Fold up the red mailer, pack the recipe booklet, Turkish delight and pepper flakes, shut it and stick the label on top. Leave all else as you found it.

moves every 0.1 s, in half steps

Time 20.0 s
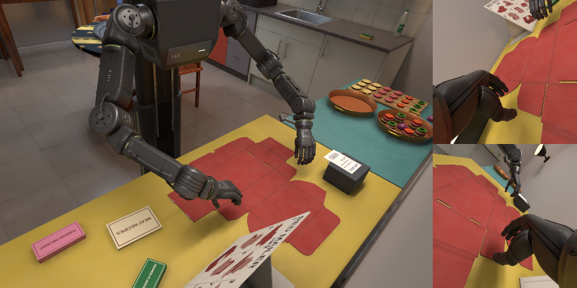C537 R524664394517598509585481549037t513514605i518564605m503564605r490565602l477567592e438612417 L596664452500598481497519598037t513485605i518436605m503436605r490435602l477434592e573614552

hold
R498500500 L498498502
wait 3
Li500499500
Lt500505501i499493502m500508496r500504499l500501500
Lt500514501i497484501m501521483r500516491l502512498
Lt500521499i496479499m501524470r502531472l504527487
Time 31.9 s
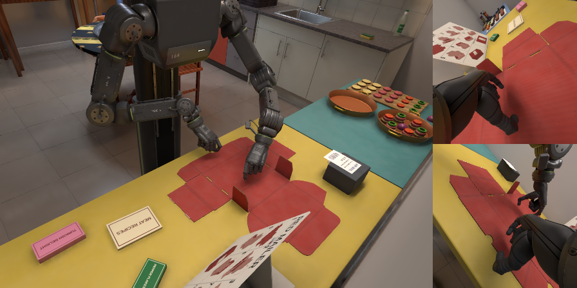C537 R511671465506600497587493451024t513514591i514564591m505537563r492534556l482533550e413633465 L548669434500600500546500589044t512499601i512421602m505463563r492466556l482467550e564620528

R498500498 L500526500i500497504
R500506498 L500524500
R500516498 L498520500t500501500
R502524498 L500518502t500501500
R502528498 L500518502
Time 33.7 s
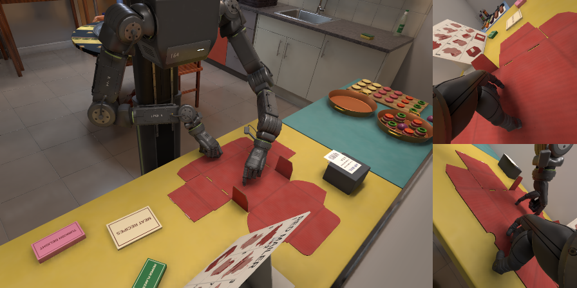C537 R513677463506600497587493452022t514515590i514562591m505537563r492534556l482533550e415633464 L548674434500600499545501589049t513503604i512420605m505463563r492466556l482467550e562621527

R508504490500500498500
R506500492494500488500i499503502
R504496494487500478500t499502500 Li502499500
R504494494483500469500t498503500i499503501
R502492494479500465500i500500499
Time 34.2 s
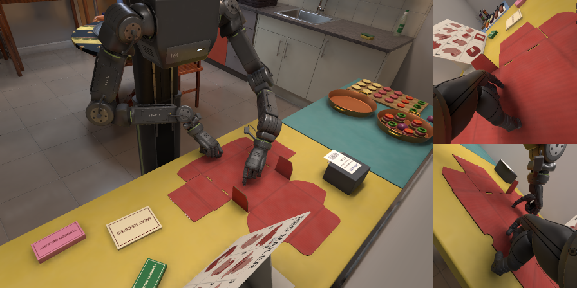C537 R514676462515599492586483452026t515512591i513565593m505537563r492534556l482533550e413633465 L548674434501600499545500589048t512502604i512419605m505463563r492466556l482467550e562621527

R502492496479500463500i500499499e461488529
R502492496479500461500t497505499
R500492496479498461500t497506498 Lt502499501
R500490496479498463500t497507498
R504488496485498472500t498508498 Li502500500
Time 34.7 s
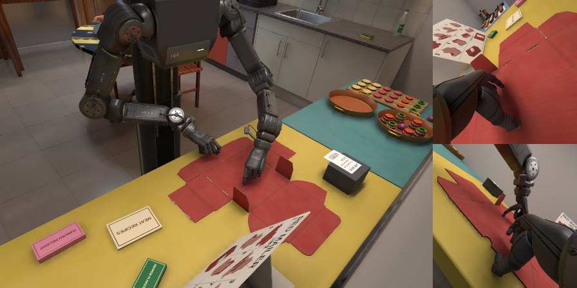C537 R514674462539590479578456456027t514511591i513565592m505537563r492534556l482533550e405630473 L548674434501600500545500589049t512503604i512418604m505463563r492466556l482467550e562621526

R508486494t498508498
R512482490t498508497 Li502501500
R514478488t499508497 Lt504498500
R516470486498500498500t499508497 Lt505498500
R518464483t500506498 L498518504500500502500
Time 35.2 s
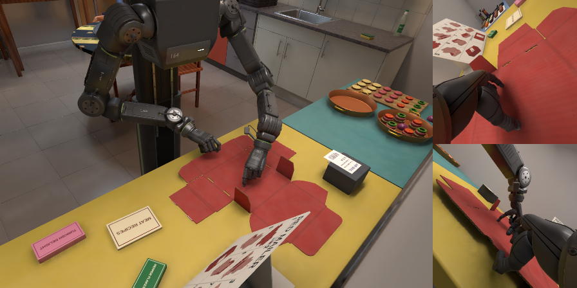C537 R515671461545586476575449458023t514515590i513565592m505537563r492534556l482533550e404630475 L548674434501600500545500589051t510503604i513417604m505463563r492466556l482467550e562621526

R523456477 Lt506497500i501503501
R529454471 L498518504i501504501
R537452465t500505499
R543454457 Li502505502
R551462450 Lt507497501i501506502
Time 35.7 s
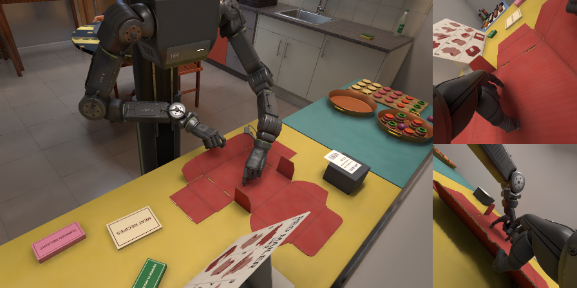C537 R519662456545586476575449458021t514517589i513565592m505537563r492534556l482533550e407631469 L548674434501600500545499589050t510503603i513416604m505463563r492466556l482467550e562621526

R554470444t500503500 Li501507502
R556486442 Li501507501
R552500442t499502501e551510452 Lt507496501i501507501
R541504457 Lt507495501i501507501
Rt499501502
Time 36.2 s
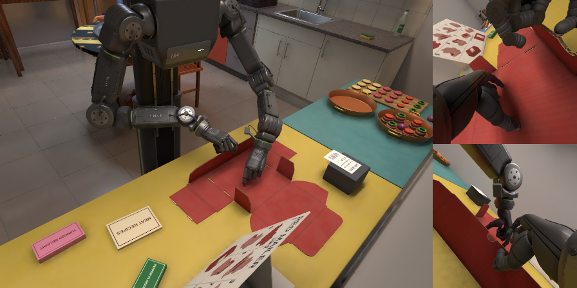C537 R529659446545586475575449459020t515518589i513565592m505537563r492534556l482533550e416633460 L548674433501600500545500589050t510503604i513417604m505463563r492466556l482467550e562621526

R512502488t499500502 Lt507494501i501508501
Rt499500501 Lt507493501
Rt499499501
Rt499498501 Lt507492501i501509502
R500502494 Lt506491501
R491508470502500506500t498498500 Li500510502
